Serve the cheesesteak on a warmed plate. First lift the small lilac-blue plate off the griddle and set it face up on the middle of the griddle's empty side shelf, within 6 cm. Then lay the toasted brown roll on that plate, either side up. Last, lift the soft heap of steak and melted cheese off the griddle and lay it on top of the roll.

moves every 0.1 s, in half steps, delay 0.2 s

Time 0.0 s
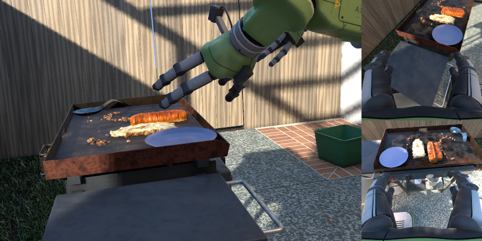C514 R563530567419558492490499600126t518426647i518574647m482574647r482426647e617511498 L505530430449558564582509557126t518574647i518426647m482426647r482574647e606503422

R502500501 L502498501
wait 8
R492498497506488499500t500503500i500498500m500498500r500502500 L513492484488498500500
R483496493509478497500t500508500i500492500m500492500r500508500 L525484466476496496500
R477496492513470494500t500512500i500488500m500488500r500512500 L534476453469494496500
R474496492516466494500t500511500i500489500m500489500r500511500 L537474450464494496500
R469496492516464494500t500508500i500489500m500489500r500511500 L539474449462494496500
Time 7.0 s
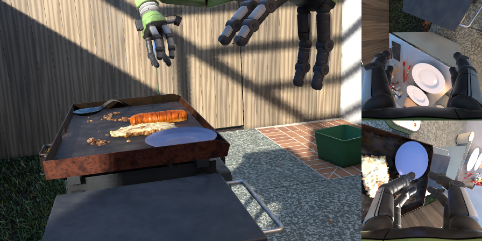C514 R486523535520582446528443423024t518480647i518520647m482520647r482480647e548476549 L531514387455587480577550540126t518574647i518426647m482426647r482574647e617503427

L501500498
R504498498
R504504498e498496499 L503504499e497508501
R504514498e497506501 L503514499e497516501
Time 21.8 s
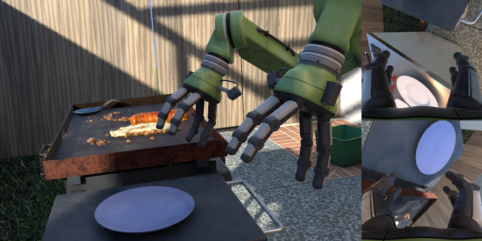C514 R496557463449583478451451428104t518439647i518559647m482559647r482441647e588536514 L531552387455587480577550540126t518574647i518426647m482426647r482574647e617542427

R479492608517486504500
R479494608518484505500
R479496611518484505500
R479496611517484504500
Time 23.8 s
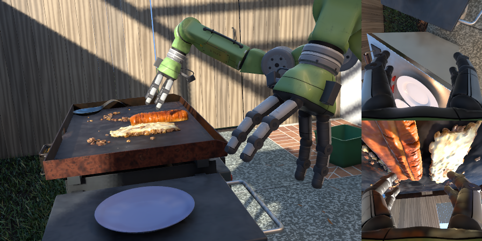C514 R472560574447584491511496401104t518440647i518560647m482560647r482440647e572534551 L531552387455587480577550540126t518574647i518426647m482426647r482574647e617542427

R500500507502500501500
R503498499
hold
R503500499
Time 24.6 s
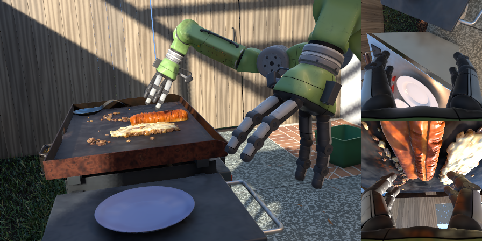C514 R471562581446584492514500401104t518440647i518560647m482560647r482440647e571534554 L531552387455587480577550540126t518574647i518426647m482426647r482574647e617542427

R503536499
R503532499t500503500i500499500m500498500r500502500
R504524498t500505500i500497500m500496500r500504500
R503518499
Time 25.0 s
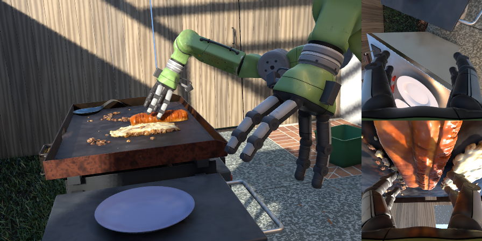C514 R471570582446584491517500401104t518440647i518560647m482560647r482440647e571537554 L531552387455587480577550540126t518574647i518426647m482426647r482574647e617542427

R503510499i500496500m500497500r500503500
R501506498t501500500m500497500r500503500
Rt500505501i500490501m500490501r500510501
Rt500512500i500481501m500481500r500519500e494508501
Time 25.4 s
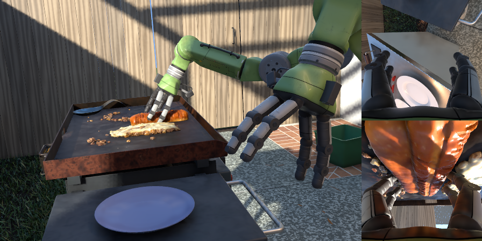C514 R471574582446584491516500401098t518444647i518558647m482557647r482443647e572538554 L531552387455587480577550540126t518574647i518426647m482426647r482574647e617542427

Rt500516500i500475500m500478499r500522499
Rt500515499i500476499m500481498r500519498
R503504502t500514499i500478498m500484498r500515498
R503486502t500515498i500481497m500485497r500513497
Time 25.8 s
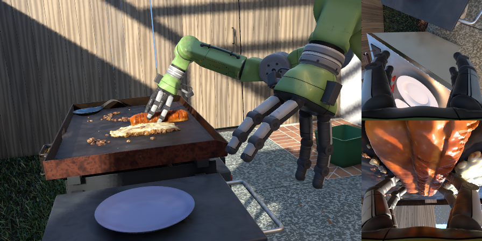C514 R471574582446583491516500401086t518450647i518552647m482545647r482456647e572539554 L531552387455587480577550540126t518574647i518426647m482426647r482574647e617542427

R503466499t500515498i500482497m500485497r500513497
R501444496t500519497i500481496m500482496r500515497
R504430491500500500500t500514498i500488498m500489498r500507499
R505416484t500511499i500493499m500495500r500502501
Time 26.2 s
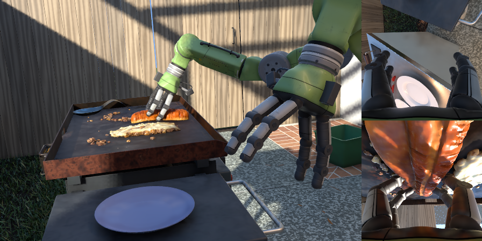C514 R471572582446584491516500401051t518464646i518531645m482528645r482475644e572538554 L531552387455587480577550540126t518574647i518426647m482426647r482574647e617542427

R507408483i500496500r500498502
R504422486t500506500i500497501m500500501r500497502
R504444491i500498500m500500501r500497501
R502470494t500505500m500500501r500497501
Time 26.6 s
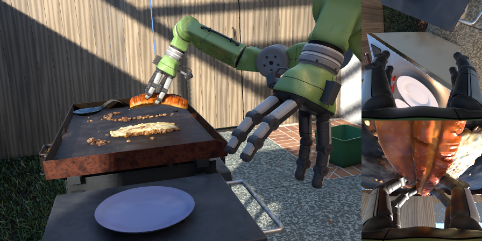C514 R471556580446584491516500401040t518470646i518526645m482522645r482481644e570532554 L531552387455587480577550540126t518574647i518426647m482426647r482574647e617542427

Rt500505499i500497499r500497501
Ri500497500m500499500r500497501
Rt500504499m500499500
Rm500500499
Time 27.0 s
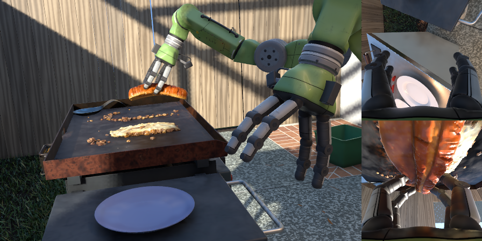C514 R471549578446584491516500401043t518470647i518529646m482525647r482478645e569528554 L531552387455587480577550540126t518574647i518426647m482426647r482574647e617542427

Ri500496499r500499500
Rr500499500
Rm500499500
R503498485i500497499r500499500
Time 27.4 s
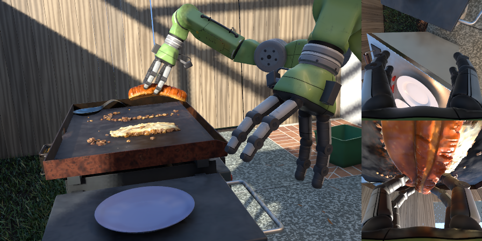C514 R471549578446584491516500401044t519470647i518530647m482527646r482476646e569528554 L531552387455587480577550540126t518574647i518426647m482426647r482574647e617542427

R503498463500498500500
R502496435
R502496413500496500500
R502496396500496500500
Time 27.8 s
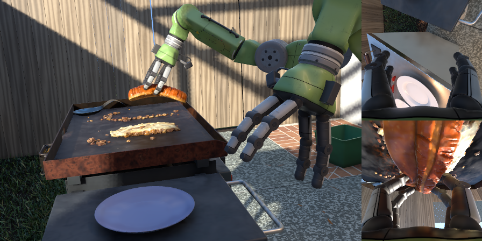C514 R471549575446584491517500401045t519470647i518531647m482528647r482475646e569529552 L531552387455587480577550540126t518574647i518426647m482426647r482574647e617542427

R503498387500496500500
R502496384500496500500
R502498384500494500500
R503498387
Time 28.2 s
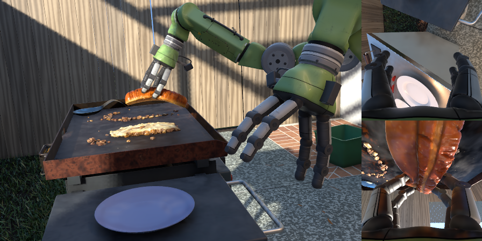C514 R471549558446584490519500402045t519470647i518531647m482528647r482475646e571531544 L531552387455587480577550540126t518574647i518426647m482426647r482574647e617542427

R503498387498494499500
R503498387
R501498386500494500500
R503498387
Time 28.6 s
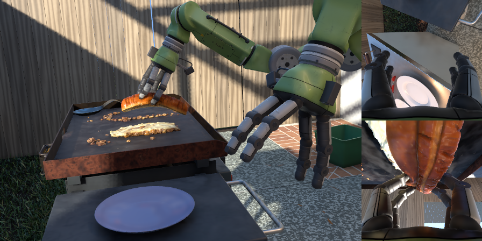C514 R472549534446584489521500402045t519470647i518531647m482528647r482475646e573533534 L531552387455587480577550540126t518574647i518426647m482426647r482574647e617542427

R503496387500496500500
R503496387498494499500
R501496386
R501498386499496502500
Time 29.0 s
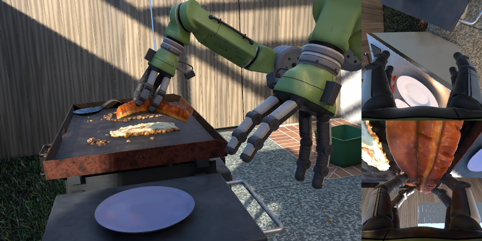C514 R472549508447584487525501403045t519470647i518531647m482528647r482475646e572532525 L531552387455587480577550540126t518574647i518426647m482426647r482574647e617542427

R503498387499494502500
R503498387
R503496387500496500500
R503496387500496500500
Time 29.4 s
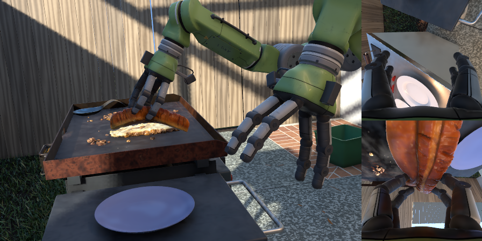C514 R471549487448584485527500404045t519470647i518531647m482528647r482475646e570530516 L531552387455587480577550540126t518574647i518426647m482426647r482574647e617542427

R503498390499494502500
R503508390
R504518392499496502500
R503538401
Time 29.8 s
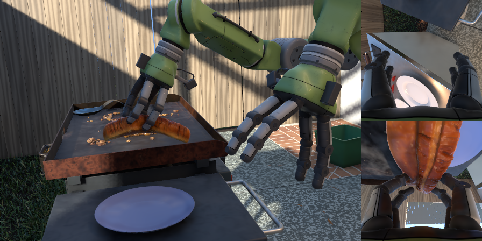C514 R471548463448584484530501405045t519470647i518531647m482528647r482475646e567525505 L531552387455587480577550540126t518574647i518426647m482426647r482574647e617542427

R502558413497496501500
R503580430
R501588448
R502580468
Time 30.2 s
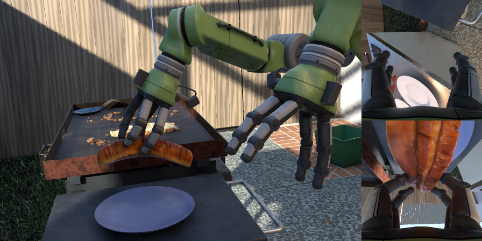C514 R472556439449584483533500406045t519470647i518531647m482528647r482475646e565522494 L531552387455587480577550540126t518574647i518426647m482426647r482574647e617542427

R502564482499500502500
R502550494
R502544501
R502540504
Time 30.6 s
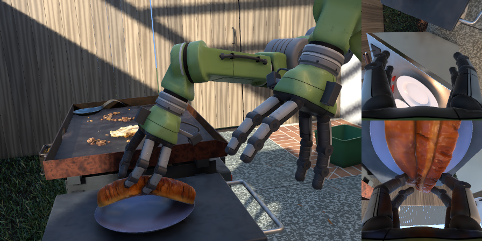C514 R472572430449584482533500406045t519470647i518531647m482528647r482475646e564525490 L531552387455587480577550540126t518574647i518426647m482426647r482574647e617542427

R502538504
R502526504t500498500i500502500m500504500r500494501
Rt500484501i500515501m500517501r500480502e497510498
Rt500474500i500526500m500528500r500469500
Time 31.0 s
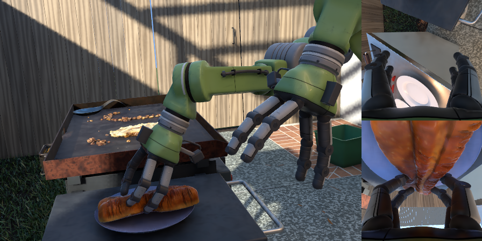C514 R472581430449584482533500406044t519470647i518531647m482528647r482475646e564528490 L531552387455587480577550540126t518574647i518426647m482426647r482574647e617542427

R501500503t500474499i500525499m500527499r500472499
Rt500484499i500517499r500480498
Rt500494499i500507499m500508499r500492499
hold
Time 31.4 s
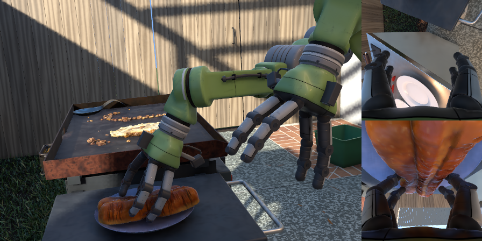C514 R472583430449584482533500406089t519447647i518552647m482551648r482449648e564529490 L531552387455587480577550540126t518574647i518426647m482426647r482574647e617542427

hold
hold
hold
hold
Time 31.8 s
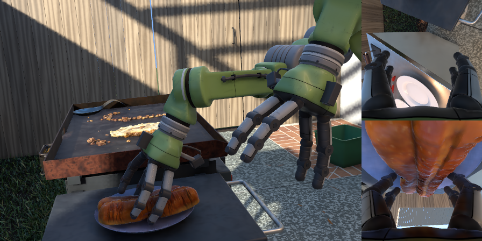C514 R471583430449584482533500406102t519441647i518559646m482559647r482441647e564529490 L531552387455587480577550540126t518574647i518426647m482426647r482574647e617542427

hold
hold
R502498504
R501498506
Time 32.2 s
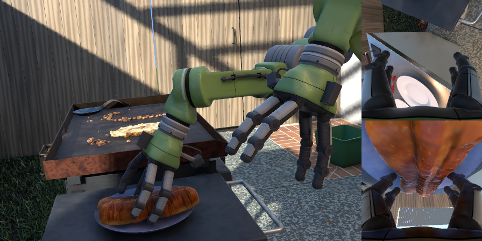C514 R471583430449584482533500406102t519441647i518559646m482559647r482441647e564529490 L531552387455587480577550540126t518574647i518426647m482426647r482574647e617542427

hold
hold
hold
R502472501t500498500i500502500m500502500r500498500
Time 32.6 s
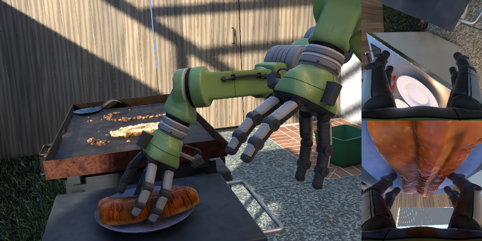C514 R471583430449584482533500406102t519441647i518559646m482559647r482441647e564529490 L531552387455587480577550540126t518574647i518426647m482426647r482574647e617542427

R503444502
R508422503
R515418510e503486502
R516414530501502498500e506490513
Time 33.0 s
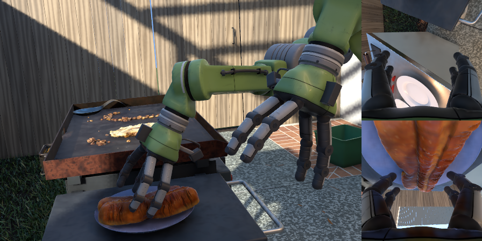C514 R471577430448584482533500406104t519440647i518560646m482560647r482440647e564528490 L531552387455587480577550540126t518574647i518426647m482426647r482574647e617542427

R513424557e503498524
R505448583501504496500
R500476601502504494500
R496492612502504494500
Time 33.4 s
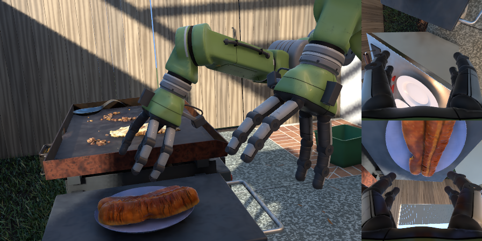C514 R474561436448584482533500405105t519439647i518561646m482561647r482439647e566526493 L531552387455587480577550540126t518574647i518426647m482426647r482574647e617542427

R493494613502504494500
R494496611502504494500
R494496611503506495500
R494498611504506493500
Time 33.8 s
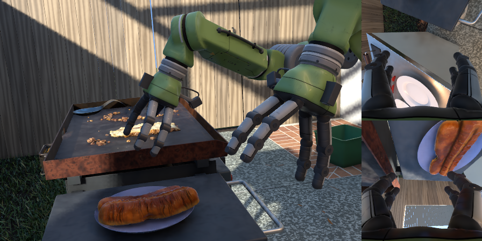C514 R473558457451586484530499405105t519439647i518561646m482561647r482439647e567530503 L531552387455587480577550540126t518574647i518426647m482426647r482574647e617542427

R494498611503504492500
R495500609503504492500
R495502609504504491500
R495502609503504488500
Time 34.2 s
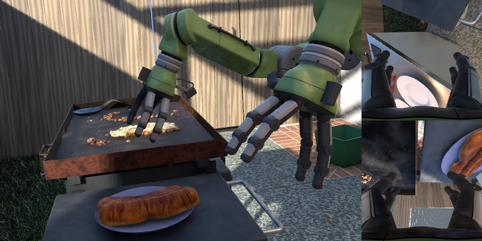C514 R472557479454588487527500404105t519439647i518561646m482561647r482439647e568531513 L531552387455587480577550540126t518574647i518426647m482426647r482574647e617542427

R495504609503504488500
R495506609503504488500
R493508608504504486500
R493510608504504483500
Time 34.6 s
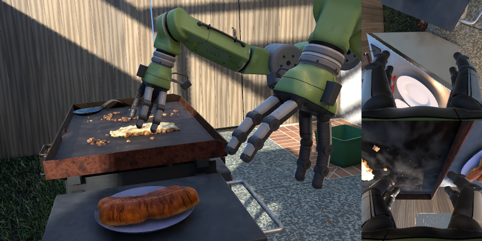C514 R471558499460591489525499403105t519439647i518561646m482561647r482439647e566530522 L531552387455587480577550540126t518574647i518426647m482426647r482574647e617542427

R494512607504504483500
R494514607505504482500
R494514607507504483500
R495514602505504484500
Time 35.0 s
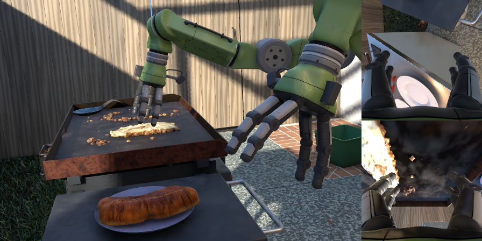C514 R469561524471595492522499403105t519439647i518561646m482561647r482439647e561526530 L531552387455587480577550540126t518574647i518426647m482426647r482574647e617542427

R496514593505504484500
R498510573503502488500
R500504548503502492500
R502500523
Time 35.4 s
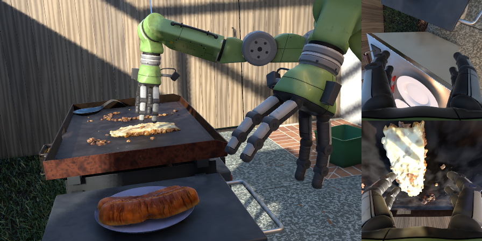C514 R468564545483598496520499402105t519439647i518561646m482561647r482439647e554520539 L531552387455587480577550540126t518574647i518426647m482426647r482574647e617542427

R503498507
hold
hold
R501498498
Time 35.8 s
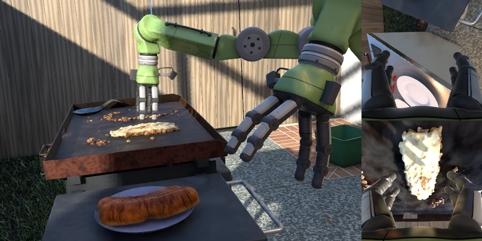C514 R468565552486599497519500402105t519439647i518561646m482561647r482439647e552518542 L531552387455587480577550540126t518574647i518426647m482426647r482574647e617542427

hold
R500506500502500494500
R498520499504500483500
R499532497504502479500
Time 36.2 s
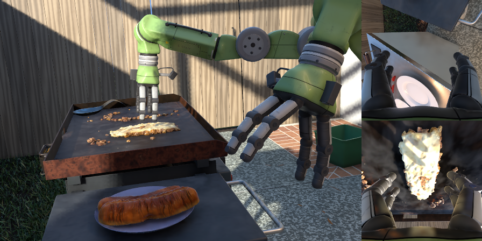C514 R468565552486599497519500402105t519439647i518561646m482561647r482439647e552518542 L531552387455587480577550540126t518574647i518426647m482426647r482574647e617542427

R499538497504502483500
R501536498502500489500
R504530501
R504524501
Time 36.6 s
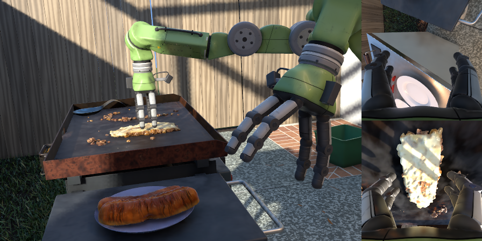C514 R467571552498600500518500402105t519439647i518561646m482561647r482439647e545513541 L531552387455587480577550540126t518574647i518426647m482426647r482574647e617542427

R504522501
R503512499
R503508499
hold
